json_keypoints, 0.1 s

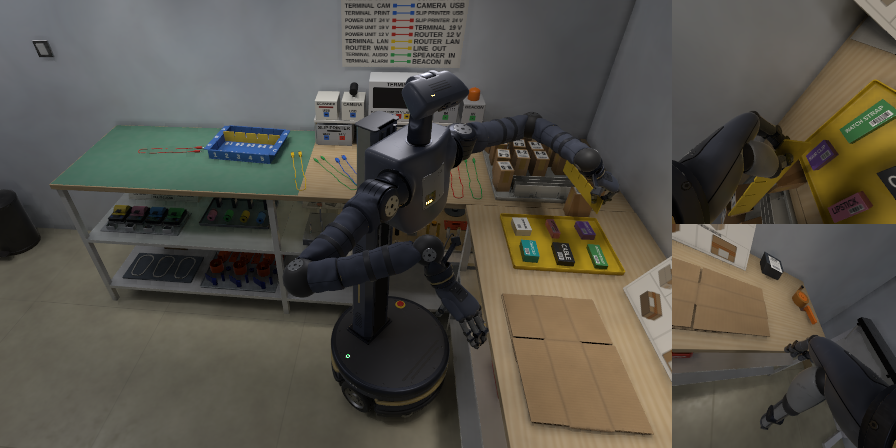R 426 -346 215, 0 0 -100, 100 0 0, 96, tips 15 -12 123, 21 106 124, 4 106 125, -13 107 122, -28 104 102. L 501 456 184, -19 28 -94, -81 -59 -1, 0, tips 15 -41 124, 23 -53 125, 7 -53 125, -10 -43 56, -22 -42 51. Base. Camera 685 -1047 1091, -54 57 -62, 74 67 -3
{"right": {"points": [426.3, -346.2, 335.1, 368.2, -346.2, 215.2, 484.2, -346.2, 215.1], "thumb": [15.0, -12.0, 123.1], "index": [21.1, 105.7, 124.2], "middle": [4.0, 106.2, 125.3], "ring": [-12.5, 106.7, 121.6], "little": [-28.1, 104.4, 102.2]}, "left": {"points": [523.8, 422.5, 296.4, 492.5, 450.0, 183.4, 508.6, 461.8, 183.6], "thumb": [15.3, -40.8, 123.8], "index": [23.2, -53.4, 124.9], "middle": [7.4, -52.7, 125.2], "ring": [-9.9, -42.8, 55.7], "little": [-21.9, -41.9, 50.9]}, "base": [0.0, 0.0, 0.000]}

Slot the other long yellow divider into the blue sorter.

{"right": {"points": [426.2, -346.1, 335.2, 368.2, -346.1, 215.2, 484.2, -346.0, 215.2], "thumb": [14.9, -11.9, 123.1]}, "left": {"points": [514.3, 370.9, 297.3, 482.4, 398.0, 184.4, 498.5, 409.8, 184.5], "thumb": [17.9, -65.7, 112.2], "index": [20.9, -42.4, 120.3], "middle": [4.9, -39.0, 117.3], "ring": [-10.0, -43.0, 55.3], "little": [-21.5, -41.9, 50.9]}, "base": [0.2, 0.0, -0.001]}
